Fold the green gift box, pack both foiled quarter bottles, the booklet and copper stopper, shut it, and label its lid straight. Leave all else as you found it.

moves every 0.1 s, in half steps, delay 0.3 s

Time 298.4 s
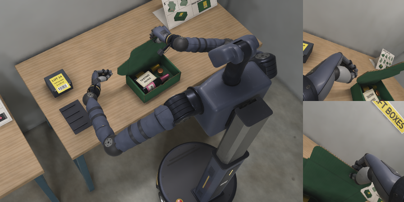C560 R519855551468585541446448566000t515539624i520551625m503552624r488552622l471555610e619859543 L460883516573534559563500422000t514459623i521449625m504450625r487449622l472447609e474853399

R512518486521502519500
R509522492522502517500i498485493m502492496l501494498
R507524492522502517500e525518489
R507526492521502519500e523518488
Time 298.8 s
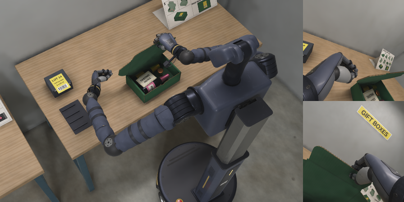C560 R523857546456572554455430556000t515539624i521551625m503552624r488552622l472555610e626864540 L461883516573534559562500422000t514459623i521449625m504450625r487449622l472447609e474853399

R504528493521502519500e520520486
R501532498521500519500
R495532504521500519500
R491534508520502518500
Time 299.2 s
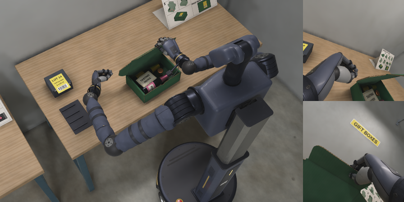C560 R525859544448554566466416542000t516539624i527550625m505551624r488551622l472554610e631868538 L461882516573535559562500422000t514459623i521449625m504450625r487449622l472447609e474853399

R489534512520500518500
R488536514522500517500m500493497l501497499
R487538515522500517500
R486538517521500516500i492485492r501494497l501498500
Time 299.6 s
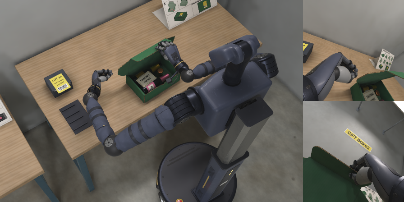C560 R525863544442534574479406527000t516539624i527550625m505551624r488551622l472552609e632871535 L461882516573535559563500422000t514459623i521449625m504450625r487449622l472447609e474853399

R483540518519500515500e472504493
R484540516517500514500e467502493
R486536517515500513500
R486534517513500510500
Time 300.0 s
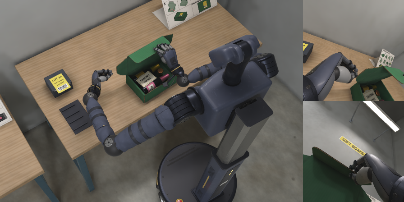C560 R522868547438512578492401510000t516539624i526550624m505551624r488550621l473550609e628872533 L461882516573535559563500422000t514459623i521449625m504450625r487449622l472447609e474853399

R486534517511500509500
R489528512506500506500
Rt504533483i494483491m500492495l499500500
R495516504
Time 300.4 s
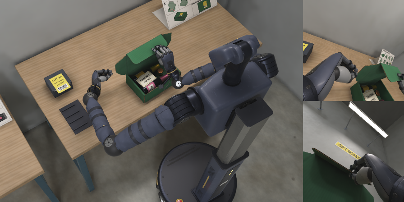C560 R520873550438495578503400496000t516539624i525551625m505552624r488551621l474549609e621873530 L461882516573535559563500422000t514459623i521449625m504450625r487449622l472447609e474853399

R496516502496500495500
hold
Rt505531484i497483492m501490495
R499506502491500495500t503517494i498491497m501495498r500497498
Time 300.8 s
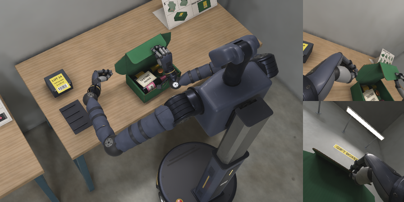C560 R519874551438490578506400493000t515539624i522552625m504553624r488552622l473549609e620873530 L461882516573535559563500422000t514459623i521449625m504450625r487449622l472447609e474853399

R503492495485502489500t499500500i499500500m499500500r500499500
R508480491479502484500t500499500i500501500m499502500r500501500l500502500
R511470488478500483500t500498499i501503499m500503500r500503500l500503500
R511466488479500484500t500497499i501503499m500504500r500504500l500504500
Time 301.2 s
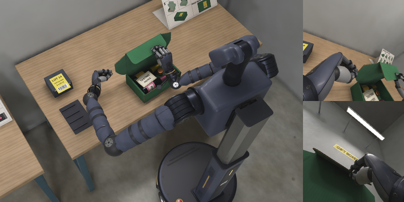C560 R519874551438493578504400495000t515539624i522553625m505553624r488552622l473549609e622873531 L461883516573534559563500422000t514459623i521449625m504450625r487449622l472447609e474853399

R508470491481500485500t500492500i500509500m500508501r500510500l499511500
R506472494481500485500t500490501i499512501m500510501r500513500l500522500
R505474496480500486500m500509501r500509500l501519499
R509472492482500487500i499505500r500505500l501511499
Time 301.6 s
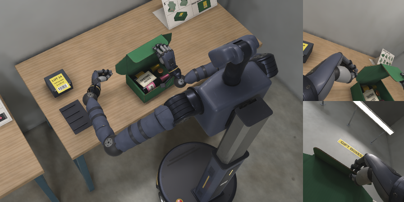C560 R521868548438513578492401510006t515536623i523556624m504557624r488556622l473553609e630872533 L461883516573534559563500422000t514459623i521449625m504450625r487449622l472447609e474853399

R515468481481500485500r500502500l500500501e508492507
R519466474481500485500i499500500l499497501e505492507
R522468474485500487500
R516478479489500491500
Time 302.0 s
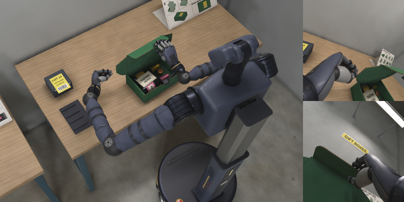C560 R523863546441531574481405524025t515527624i522567625m504567625r488567622l473573608e632871535 L460883517573534559563500422000t514459623i521449625m504450625r487449622l472447609e474853399

R508490491
hold
R500500500500500500500
hold
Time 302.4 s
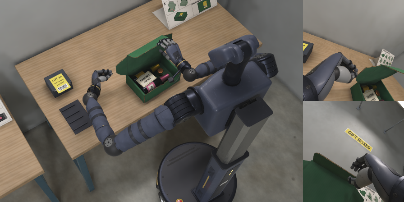C560 R527857540444544570473410534025t515527624i521567625m504567625r488568622l472570609e633871535 L461883516573534559563500422000t514459623i521449625m504450625r487449622l472447609e474853399

R500500500
hold
hold
R499502502
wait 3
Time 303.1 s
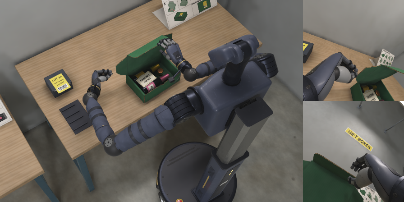C560 R527857540444544570473410534025t515527624i521567625m504567625r488568622l472570609e633871535 L460883516573534559563500422000t514459623i521449625m504450625r487449622l472447609e474853399

R509500505493496496500t500505500i500495500m500495500r500494500l500495500 L510500510
R516500512486492492500 L520500518
R525500521481486489500t500505500i500495500m500495500r500494500l500495500 L517498514
R531502527476482489500t500504500i500495500m500495500r500494500l500495500
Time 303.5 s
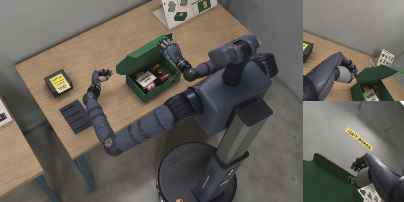C560 R528858541443547567470412537021t515529624i521565626m504565625r488565622l472568609e634870536 L462883518573534559562500422000t514459623i521449625m504450625r487449622l472447609e474853399

R534502529475482488500t500504500i500495500m500495500r500494500l500495500e562454536 L502500501
R532502528475480488500t500504500i500494500m500495500r500494500l500495500
R531502527474480485500t500504500i500494500m500495500r500494500l500495500
R532502528474482485500t500504500i500494500m500495500r500494500l500495500
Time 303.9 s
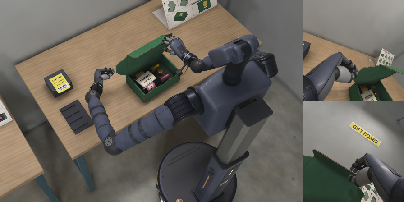C560 R534859546441561552459421546011t515533624i521559626m504559625r488558622l472562609e646863542 L463883519573535559562500422000t514459623i521449625m504451625r487449622l472447609e474854400

R532502528473482487500t500504500i500495500m500495500l500494500
R531502527473480487500t500505500m500496500
R531502527474480485500t500505500
R531504530474482485500t500504499i500496499
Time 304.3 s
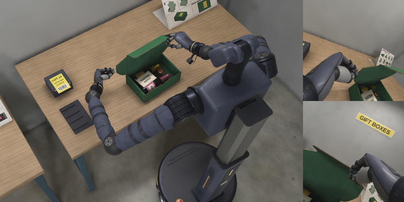C560 R541860551442576530444436553000t515538624i521553626m504553625r487551622l472556609e659851548 L463883519573534559563500422000t514459623i521449625m504451625r487449622l472447609e474854400

R531506530473482487500t501513495i499492497m501496498 Lt501497499
R530506529473480487500t502514494i499491496
R528508532471482490500t501508497i500495498m500498499e528432507
R524510535469488494500t501502500i500497499m500499500
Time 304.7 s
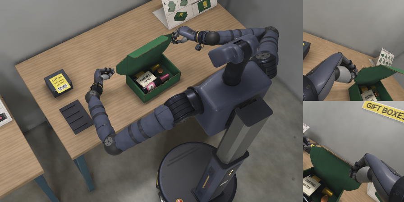C560 R548861557449586503429456554000t515543624i521551626m504550625r488551622l473553609e670837550 L463883519573534559563500422000t514459623i521449625m504450625r487449622l472447609e474854400

R517516538469494501500t501501499
R511524541470500508500
R507528543469504510500i500497499
R506528542470504513500
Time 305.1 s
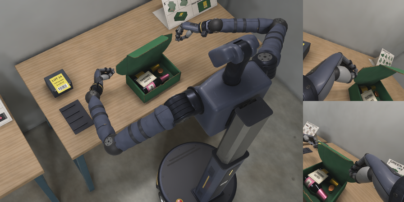C560 R553864563452586482423469556000t515542624i521552626m504550625r488551622l473553609e675825551 L463883519573534559563500422000t514459623i521449625m504450625r487449622l472447609e474854400

R506526542470506513500
R506528542471506511500
R505528540471504511500
R505528540470506513500
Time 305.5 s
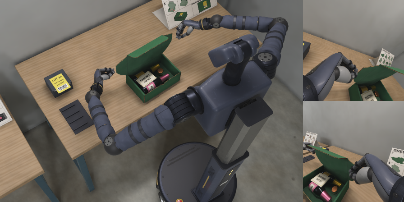C560 R554869572444575465428476565000t515541623i522551626m504549625r488551622l473553609e674827551 L463883519573535559563500422000t514459623i521449625m504450625r487449622l472447609e474854400

R505528540471506514500
R505528540472506512500
R503528539472506512500
R503528539471506514500t501504500i499497499
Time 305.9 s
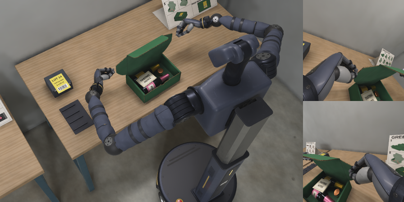C560 R555875581436560452432485572000t515541623i522551626m504549625r488551622l473553609e671839549 L463883519573535559563500422000t514459623i521449625m504450625r487449622l472447609e474854400

R501530538470506513500
R495528532473504510500
R480516507483502506500
R469506482494502503500t500503499
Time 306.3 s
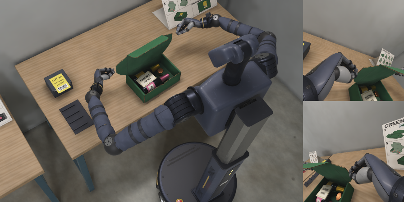C560 R555881589428541443437496577000t515541624i521551626m504550625r488551622l473553609e664849547 L463883519573535559563500422000t514459623i521449625m504450625r487449622l472447609e474854400

R477500480t500502499i500497499
hold
R500500500
Rt501503499
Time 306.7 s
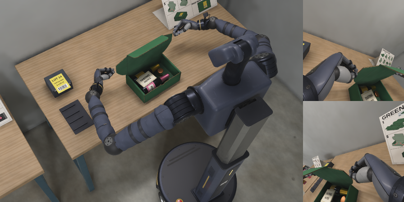C560 R550883588426534441438500578000t515542624i521552626m504550625r488551622l473553609e660852547 L463883519573534559563500422000t514459623i521449625m504450625r487449622l472447609e474854400

Rt501504499i499497499
Le512522503
Le527542506
Le533550510
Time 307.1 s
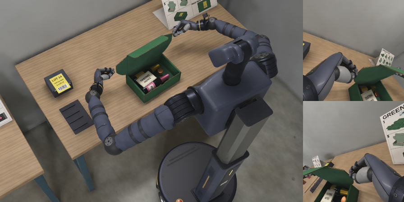C560 R550883588426534442438500578000t515541624i521551626m504550625r488551622l473553609e660852547 L463883519573535559563500422000t514459623i521449625m504450625r487449622l472447609e474854400

Le537552517
Rt500503499i500497499 Le539554520
Le542552527
Le546552533
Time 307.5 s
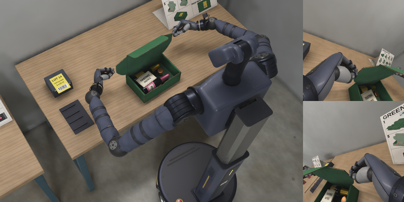C560 R550883588426534442438499578000t515542624i521552626m504550625r488551622l473553609e660852547 L463883519573534559562500422000t514459623i521449625m504450625r487449622l472447609e481864402

Ri500497499 Le548550541
Lt501498499i500502499e549548547
Le540536544
hold
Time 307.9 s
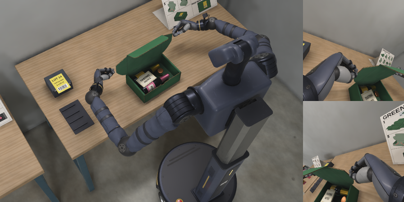C560 R550883588426534442438499578000t515542624i521551626m504550625r488551622l473553609e660852547 L463883519573534559563500422000t514459623i521449625m504450625r487449622l472447609e491875409

Li500502500
hold
hold
hold
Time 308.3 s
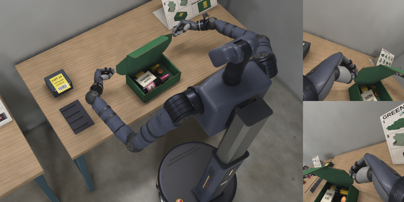C560 R550883588426534442438499578000t515542624i521551626m504550625r488551622l473553609e660852547 L463883519573535559563500422000t515459623i521449625m504451625r487449622l472447609e497880414

hold
L500500500
Lt501497500
R496500495 L503500502i499503499
R487500486 L513500510501502498500t501496500
R488500477500502500500 L522500515
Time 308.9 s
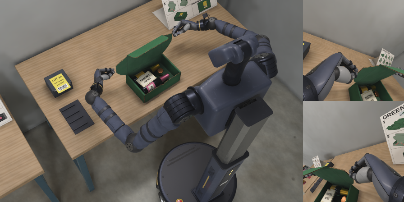C560 R550883588426534442438499578000t515542624i521551626m504550625r488551622l473553609e660852547 L463883519573535559563500422000t515459623i522449626m504451625r487449622l472447609e497880414

R501502470502502504500 L526500515502502501500
R514504464506502506500t501506498i499493497m500498499r500496500l500496500 L528500507502502504500t501497499
R517504454508500507500t502507498i499492497 L533502491506502506500t501498499i500501500
R516508445t502508497i499492497 L539504481508500507500
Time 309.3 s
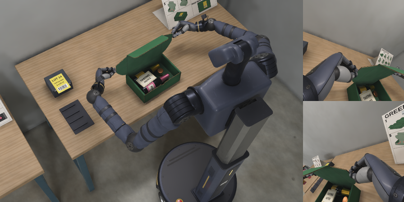C560 R548883585426534442438499579000t514542624i521551626m504550625r488551622l473553609e662853545 L466883522574534558562500421000t514459624i521449626m504451625r487449622l472447609e498881415

R508512433 L547508474505500503500t501496498i501504498r500504500l500505500
R495510425t501506498i500493498 L558510476503502502500
R476508426498498499500 L566510482500502500500t501496499
R462504439 L570506494i500501500
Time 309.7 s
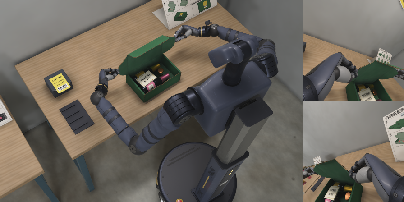C560 R552883575424534444439494579000t515542624i521550626m504549625r488547622l472549609e670856540 L472883518572534560562506422000t514460624i521451625m504451625r487449622l472447609e504884409

R456500456498500499500t501507498i499497498m500499499r500504500l500504500 L567504511
R465498473 L560502523498502499500t501496498i500499500r500498500l500499500
R482498487t502510497i499495498m500498499l500503500 L548500530i500497501r500496500l500496500
Rt502510497 L532498525
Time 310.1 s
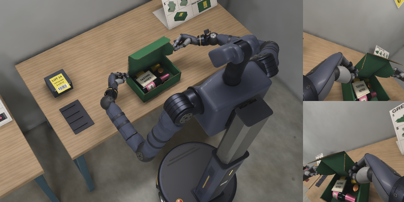C560 R547885561425534444439495579000t514542624i522549625m504549625r488547622l473549609e670856541 L486885515573534560562506421000t514461624i522453625m504451625r487453622l472452609e512886404

Rt502511496i499492498 L515498513t501496499
Rt502510496 Li500499500
Rt501503498i499496498m500499499
Rt501500500i500499500m500500499
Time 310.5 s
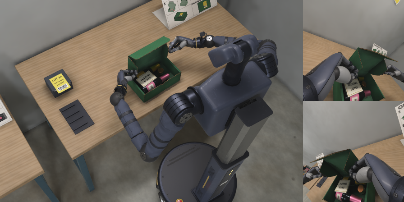C560 R543884559425534444439495579000t514544624i522551626m504550625r488551622l473553609e669855541 L495885520573534559561505421000t514460623i522451625m504451625r487449622l472448609e514887406

Li500499500
Rt501503499m500499500
R504500505t501501499i500502500m500501501r500502500l499502500 L495500497t501498499i501494502m500498500r500498500l500498500
R513500514t501490501i501512502m500512502r499512501l497511501 L484500488t501509501i501486503m500492501r499488501l499490501
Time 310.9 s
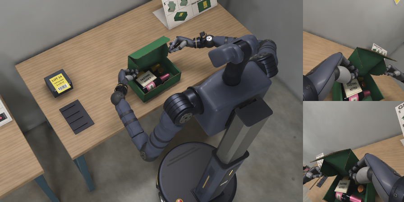C560 R543884559425534444439495579000t514541624i521549625m504550625r488551622l473553609e669855541 L495884521573534559561505421000t514461624i522452625m504451625r487449622l472448609e514887406

R520500521t501477501i502524502m499526503r499524501l498520501 L475500483t501522501i501474502m500476501r500478501l498478501
R524498523t501474500i502528501m500528501r500525500l499523500 L472500484t500526501i501473501m500472501r500476500l500478500
R523498525i500523498m500517498r501514499l502517499e511492502 L471500486498500499500i500478498m500480500r501486499l501482499
R520498525498500499500i499518496r501508499l501510499e508490502 L471498486t500508499i499481496m500491499r501491499l501490499
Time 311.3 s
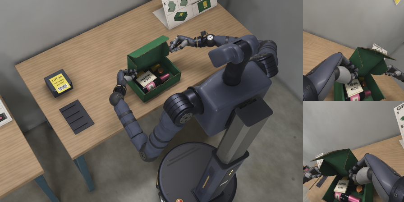C560 R546884561425534444439495579013t514532625i522558628m504562627r487562623l470563610e670856541 L492884518573534559561505421013t515469625i522440628m504441626r487438623l471437611e513887405

R515498527t500498500i498511496l502505499 L470498492i498490495l501495499
R508498530i498502499 L467496502i498497498r500497500
R499496534500498500500i499496501 L467496509498500499500t501500500i499505501
R490496533501494498500 L470498515498504499500i500506502
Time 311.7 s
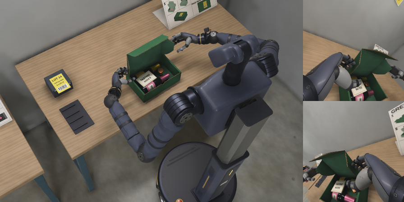C560 R550884567425534443439496579053t514514624i522584624m504579625r488579622l472581609e671855540 L485884516573534559561504421053t514486624i522415624m504421625r488421622l472419610e510885404

R483496529501490498500i500496501 L474498524500510500500
R476498525501486498500 L480498530499516502500
R470500524502482497500 L485498533496518502500
R468500523502480497500 L484498535498518503500
